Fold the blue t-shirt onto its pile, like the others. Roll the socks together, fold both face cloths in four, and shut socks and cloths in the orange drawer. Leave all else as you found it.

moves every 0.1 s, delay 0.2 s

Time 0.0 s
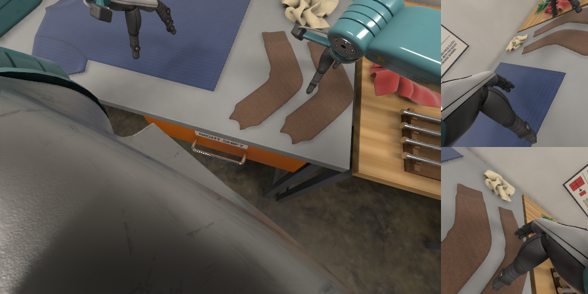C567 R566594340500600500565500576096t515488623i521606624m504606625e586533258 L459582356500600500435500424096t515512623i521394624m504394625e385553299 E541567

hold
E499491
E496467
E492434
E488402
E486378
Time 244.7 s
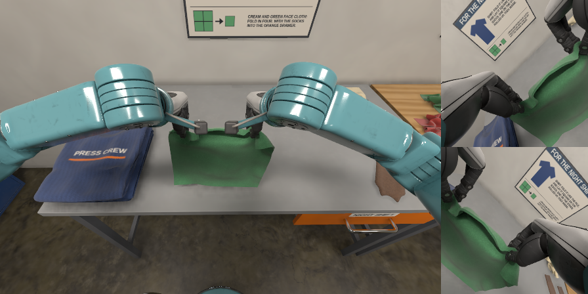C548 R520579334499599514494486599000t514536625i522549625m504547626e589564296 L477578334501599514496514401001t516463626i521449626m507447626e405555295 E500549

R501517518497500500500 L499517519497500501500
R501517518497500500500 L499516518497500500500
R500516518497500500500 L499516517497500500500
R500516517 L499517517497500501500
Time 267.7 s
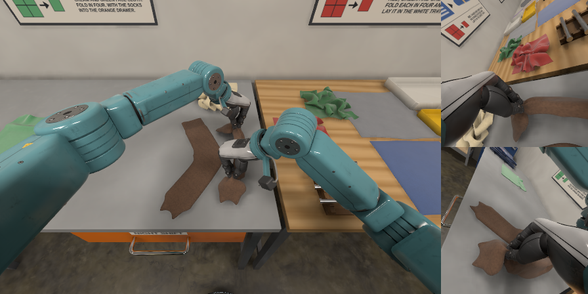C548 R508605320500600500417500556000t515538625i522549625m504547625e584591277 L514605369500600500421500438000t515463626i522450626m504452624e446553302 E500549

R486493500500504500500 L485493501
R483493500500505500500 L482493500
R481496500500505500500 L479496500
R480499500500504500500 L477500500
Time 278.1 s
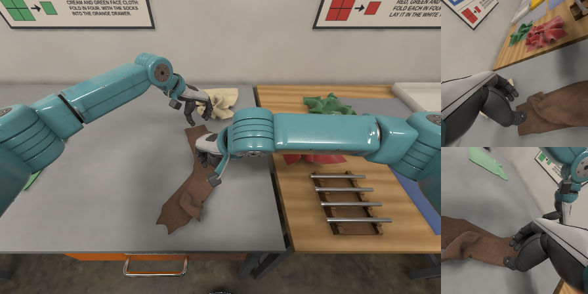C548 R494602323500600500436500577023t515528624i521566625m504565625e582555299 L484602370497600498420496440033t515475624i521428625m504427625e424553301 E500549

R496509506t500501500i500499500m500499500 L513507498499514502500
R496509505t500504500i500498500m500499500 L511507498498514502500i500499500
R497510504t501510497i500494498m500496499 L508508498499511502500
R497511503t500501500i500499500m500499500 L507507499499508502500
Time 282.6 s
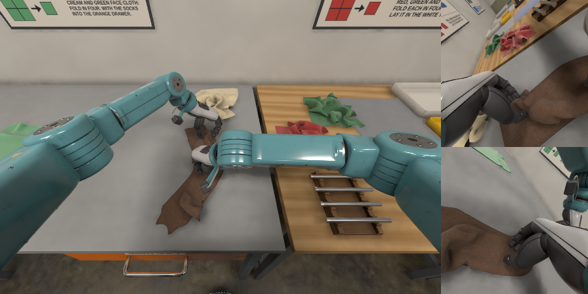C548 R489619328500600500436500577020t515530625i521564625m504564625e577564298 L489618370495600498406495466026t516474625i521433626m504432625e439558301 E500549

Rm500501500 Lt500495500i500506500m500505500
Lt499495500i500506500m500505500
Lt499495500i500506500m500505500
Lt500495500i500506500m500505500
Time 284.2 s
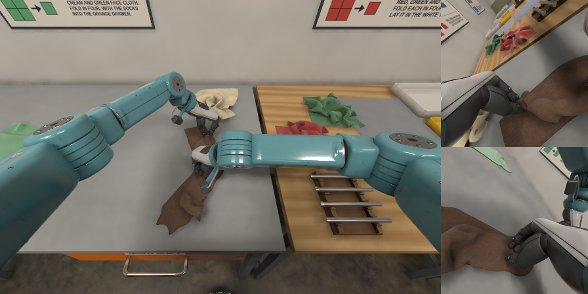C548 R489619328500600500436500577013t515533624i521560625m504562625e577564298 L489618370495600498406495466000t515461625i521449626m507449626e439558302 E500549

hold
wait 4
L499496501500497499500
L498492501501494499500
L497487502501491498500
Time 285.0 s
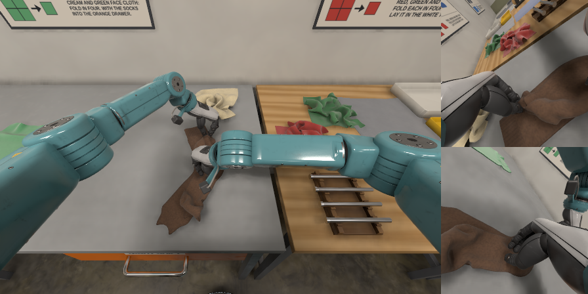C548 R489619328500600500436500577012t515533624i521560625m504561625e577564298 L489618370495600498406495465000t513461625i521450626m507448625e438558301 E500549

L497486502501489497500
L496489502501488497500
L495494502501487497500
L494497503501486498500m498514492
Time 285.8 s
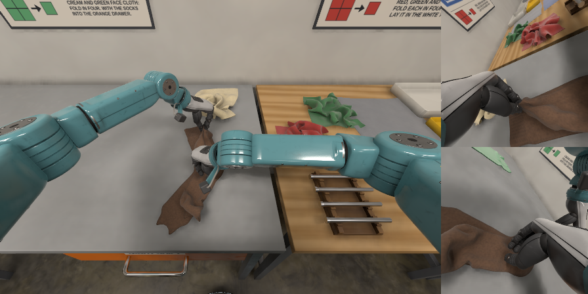C548 R489619328500600500436500577012t515533624i521560625m504561625e577564298 L485612372501600501424501435000t511461625i521452625m504448625e423557300 E500549

L492500505501485499500e492495499
L492500505501485499500
L492499505501485499500
L492500504501485499500
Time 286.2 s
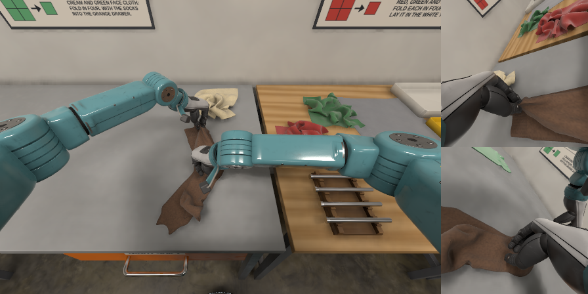C548 R489619328500600500436500577012t515533624i521560625m504561625e577564298 L482611375502600503440504420000t511461625i521452625m504448625e420556299 E500549

L493500503501485499500
L493502502501484500500
L492503502501484500500
L492504502501485500500
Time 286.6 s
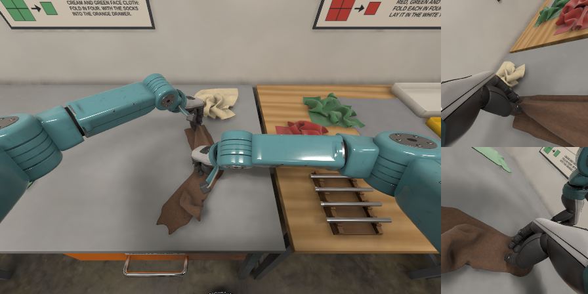C548 R489619328500600500436500577012t515533624i521560625m504561625e577564298 L479611376502600505459505409000t511460625i521452625m504448625e418556299 E500549

L492506503501485500500
L493508502500485500500
L493508502500485500500
L495506501501488500500
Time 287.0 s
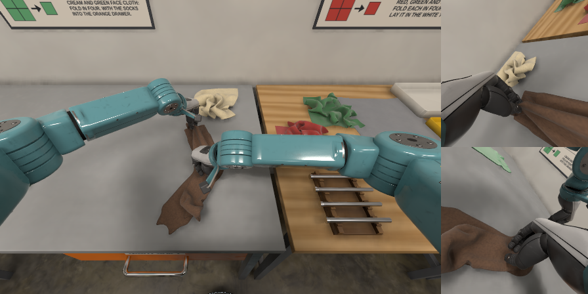C548 R489619328500600500436500577013t515533624i521560625m504561625e577564298 L475614377501600506481507402000t511460625i521452625m504448625e419558298 E500549

L496505501501492500500
hold
hold
hold
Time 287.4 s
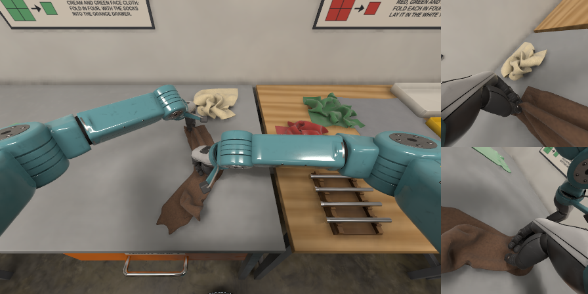C548 R489619328500600500436500577013t515533624i521560625m504561625e577564298 L473616377500600507496507400000t511460625i521452625m504448625e420560298 E500549

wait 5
L500500500500499500500
hold
hold
L500498501500499500500
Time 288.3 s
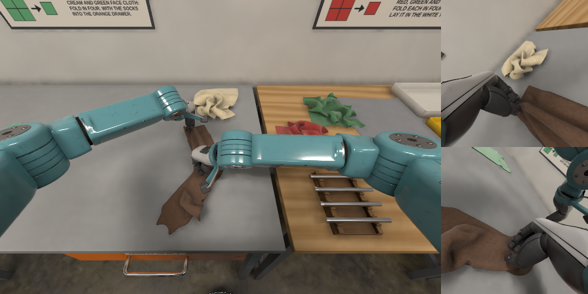C548 R489619328500600500436500577013t515533624i521560625m504561625e577564298 L473616377500600507497507400000t511460625i521452625m504448625e420560298 E500549

L501496502501498500500
L502493502502497500500e501495502
L502493501503496500500
L502496500502495500500
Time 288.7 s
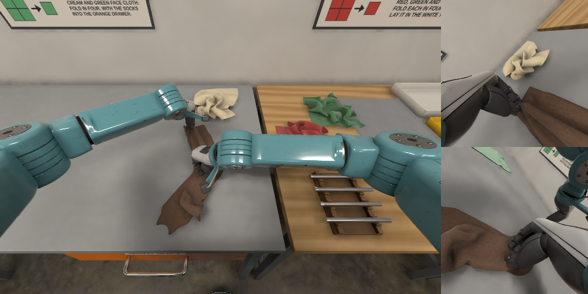C548 R489619328500600500436500577013t515533624i521560625m504561625e577564298 L473615378500600508499508400000t511460625i521452625m504448625e421560298 E500549

L503500499501496500500
L505503497500497500500
L504505494500498500500
L504506494500498500500
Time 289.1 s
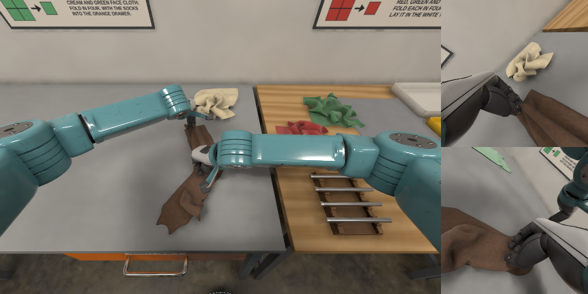C548 R489619328500600500436500577013t515533624i521560625m504561625e577564298 L475614377500599510505510401000t511460625i521452625m504448625e422559299 E500549

L503506494500498500500
L504505494500498500500
L503504494500498500500
L503504493
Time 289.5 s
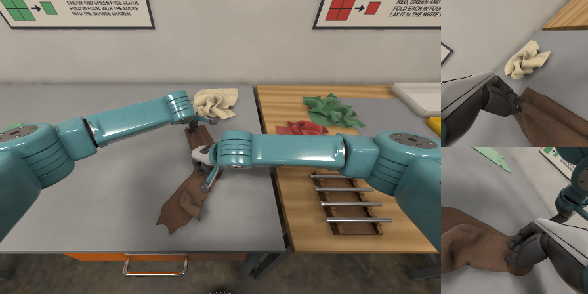C548 R489619328500600500436500577013t515533624i521560625m504561625e577564298 L476616374499599511508511401000t511460625i521452625m504448625e422561298 E500549

L503504493500499500500
L502503495500499500500
L502503496
L501502498499499500500
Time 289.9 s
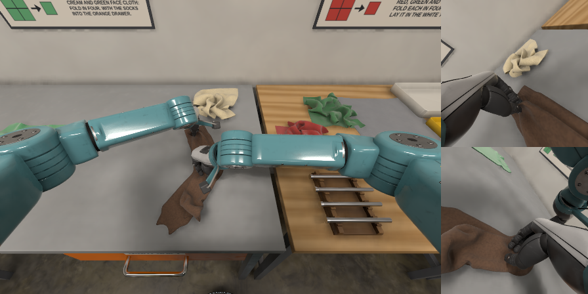C548 R489619328500600500436500577013t515533624i521560625m504561625e577564298 L478617372499599511510511401000t511460625i521452625m504448626e422562298 E500549

hold
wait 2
Lt509463480i497521488m501512493
Lt506484492i499502498m500498498
Lt505514500i500477503m501483500
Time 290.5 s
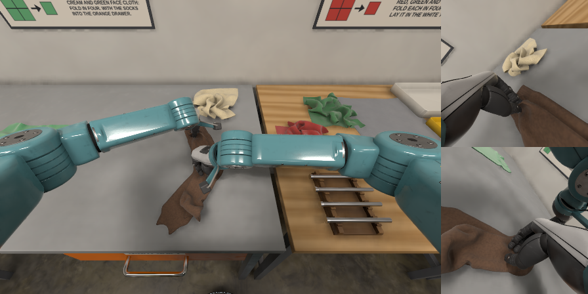C548 R489619328500600500436500577013t515533624i521560625m504561625e577564298 L478618371499599510511510401000t510460625i521452625m504448626e422562298 E500549

L500500501t505527500i500473501m501478500
Lt505531500i500476499m501481500
Lt501520500i500485498m500487500
L500500500499500500500t500511499
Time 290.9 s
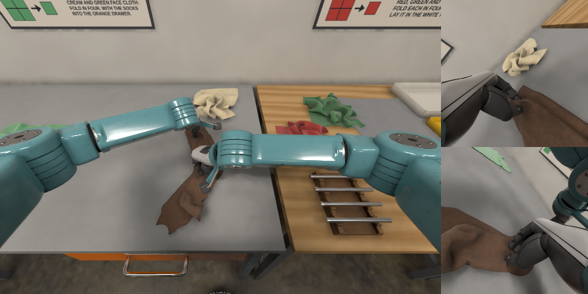C548 R489619328500600500436500577013t515533624i521560625m504561625e577564298 L478618371499599510511510401020t514470624i521435627m504433625e423562298 E500549

Li500497500
L500500501
Lt500501500
Lt500499500
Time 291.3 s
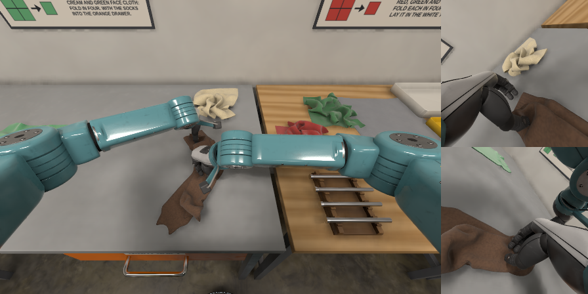C548 R489619328500600500436500577013t515533624i521560625m504561625e577564298 L478618371499600509511509401055t515490623i521420625m504421625e423562298 E500549

L500500500499500500500t500498501
Lt500497501
Lt500497501
L500499500
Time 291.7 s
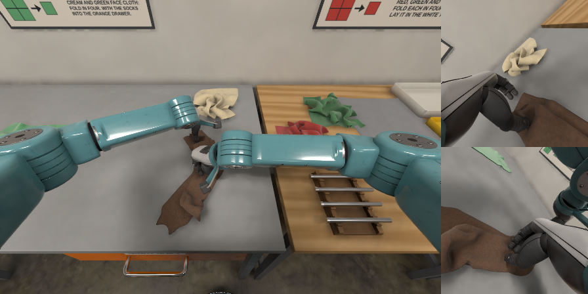C548 R489619328500600500436500577013t515533624i521560625m504561625e577564298 L478617372499600509511509401054t515490624i521420625m504421625e423562298 E500549

Lt500497500
L499500501499500500500
L499500501
hold
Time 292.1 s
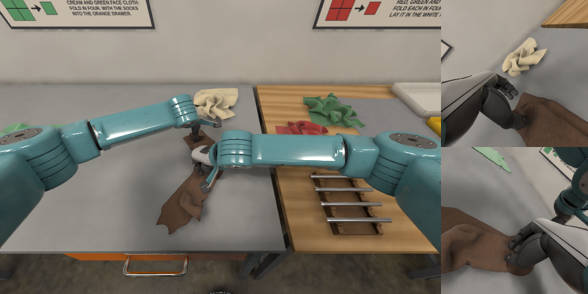C548 R489619328500600500436500577013t515533624i521560625m504561625e577564298 L478617372499600508511508401051t516487625i521420625m504421625e423562298 E500549

L500499500
L499497499500502500500
L498494499500503500500
L495487498500504500500
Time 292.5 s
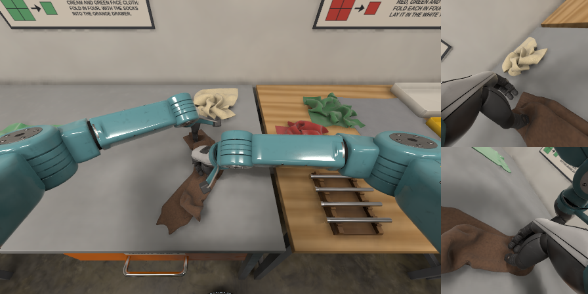C548 R489619328500600500436500577012t515533624i521560625m504561625e577564298 L478617372499600507510507401050t516486624i521421625m504421625e423561298 E500549

L493481497500504500500e487488500
L492476496500504500500e485485500
L491475496499504500500
L492480497499504500500
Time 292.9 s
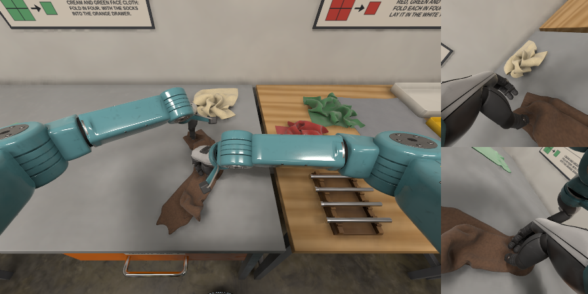C548 R489619328500600500436500577012t515533624i521560625m504561625e577564298 L475611371500600508505508400050t516486624i521421625m504421625e417557298 E500549

L495486498
L498493498500501500500
hold
L500500500
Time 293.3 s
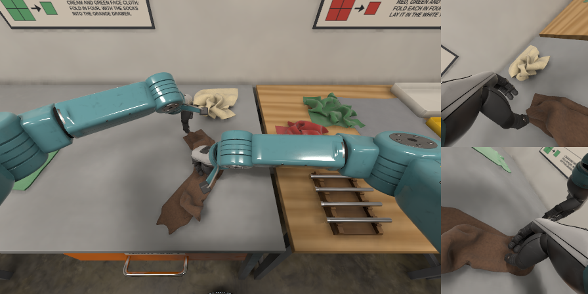C548 R489619328500600500436500577012t515533624i521560625m504561625e577564298 L473603369500600507500507400050t516485624i521421625m504421625e413554297 E500549

hold
R501500500 L500500500
R502491500t500496500i500504500m500503500 L498497495498503500500
R503481500t500491501i500510501m500509501 L497495489497507500500
R506475500t500488500i500513500m500513500 L497494482496510500500
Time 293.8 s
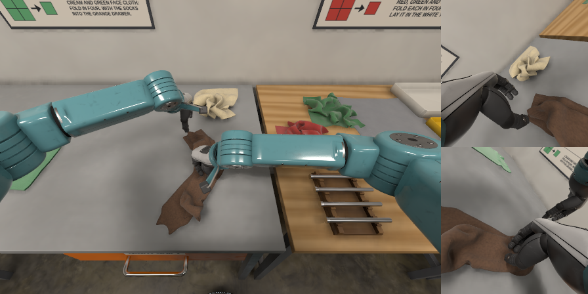C548 R489618328500600500436500577014t515532624i521560625m504561625e577563298 L472602368500600506498506400050t516485624i521421625m504421625e412553297 E500549

R512476500t500490500i500510500m500510500 L497495476495513500500
R522481502500499500500 L499497471496514500500
R531488503 L501499468498515500500e479496489
R540492505500498500500i500501500 L502500466499516500500
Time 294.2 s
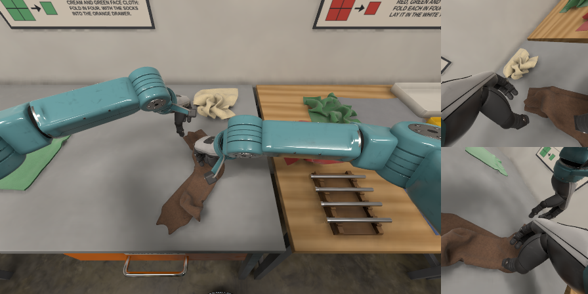C548 R495608328500600500435500576038t515520624i521573625m504574625e583558298 L471600358500600501481501402050t516485624i521421625m504421625e405552294 E500549

R546494507e540488485 L502500465500516500500
R545497507499498500500e538488483 L502501464499515500500
R541498507 L503501464499515500500
R535499508500498500500 L506502464499515500500
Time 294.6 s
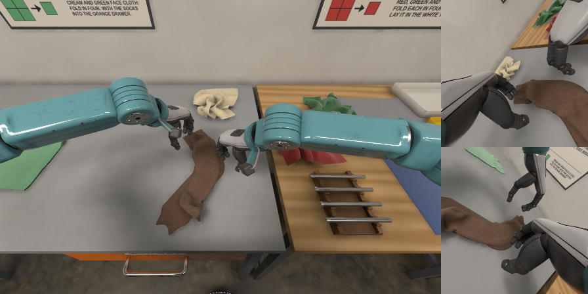C548 R512605331500600500433500575040t515519624i521574625m504574625e599554292 L472600344500600500459500409050t516485624i521421625m504421625e396552288 E500549

R530500508500498500500 L510504463499516500500
R527501509500497500500 L514506463500516500500
R524500509500497499500 L516508465500515500500
R517500508 L515507471499512500500e501502501
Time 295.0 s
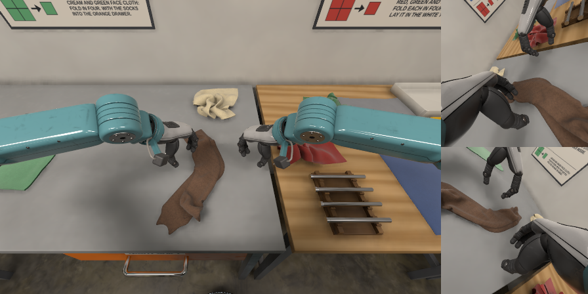C548 R526605334499600500431499572040t515519624i521574625m504574625e609552285 L476602328500600501439501421050t516485624i521421625m504421625e392553285 E500549

R511500506500499500500 L511505480499508500500
R505500503 L506503490500504500500
hold
hold
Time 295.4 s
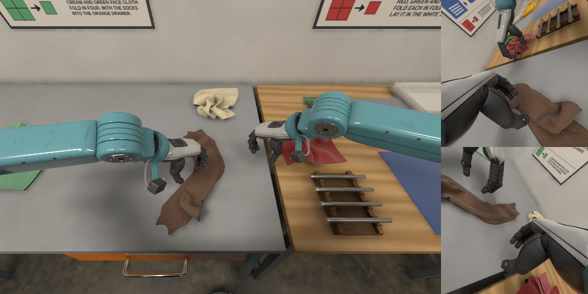C548 R531605337500600500429500571040t515519624i521574625m504574625e611551283 L481603319500600500430500429050t516485624i521421625m504421625e392553285 E500549

L500500500
B499500500
B490500500
R500500500 B475500500
R500499498500500500500 L500498498500500500500 B463500499
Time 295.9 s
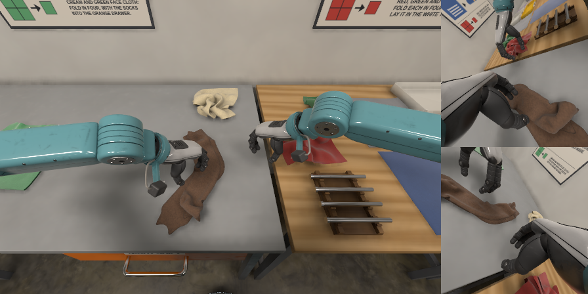C549 R531605336500600500429500571040t515519624i521574625m504574625e611550282 L481604318500600500429500429050t516485624i521421625m504421625e392554284 E500549

R500498497 L500498497 B459500499
B466500499
B482500500
hold
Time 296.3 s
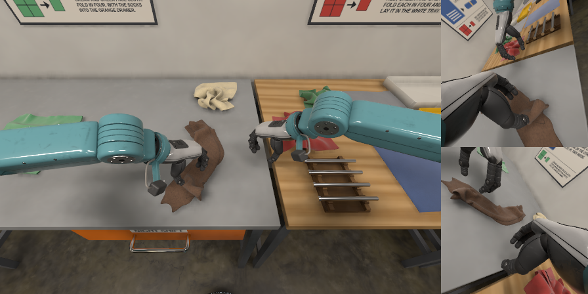C548 R531605337500600500429500571040t515519624i521574625m504574625e611551286 L481603319500600500429500429050t516485624i521421625m504421625e392554288 E500549

hold
hold
hold
hold
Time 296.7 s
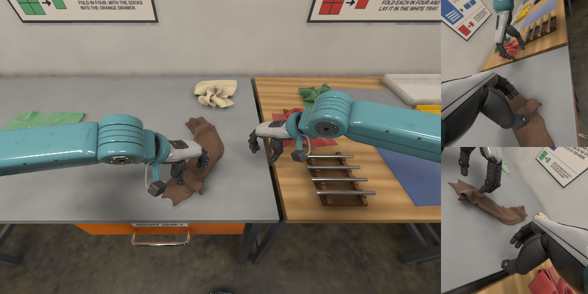C549 R531605337500600500429500571040t515519624i521574625m504574625e611551283 L481604318500600500429500429050t516485624i521421625m504421625e392554284 E500549

hold
hold
hold
L500505499
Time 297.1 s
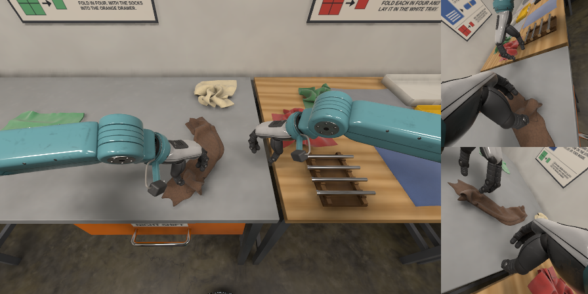C548 R531605337500600500429500571040t515519624i521574625m504574625e611551283 L481604319500600500429500429050t516485624i521421625m504421625e392554285 E500549

L500511499
L501517499
L501520499
L501522499
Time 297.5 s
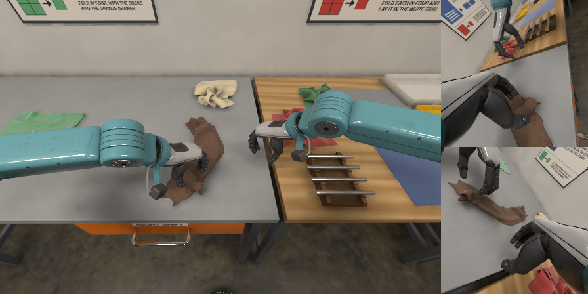C548 R531605337500600500429500571040t515519624i521574625m504574625e611551283 L481608318500600500429500429050t516485624i521421625m504421625e393556284 E500549

L501521499
L501517499
L500512499
L500506499
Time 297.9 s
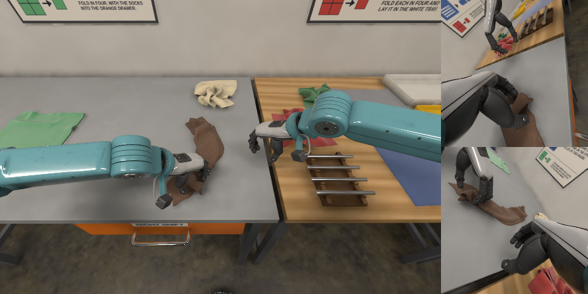C548 R531605337500600500429500571040t515519624i521574625m504574625e611551283 L482616318500600500429500429050t516485624i521421625m504421625e394561283 E500549

hold
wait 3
Lt499495500i500505500m500505500
hold
Li500505500m500505500
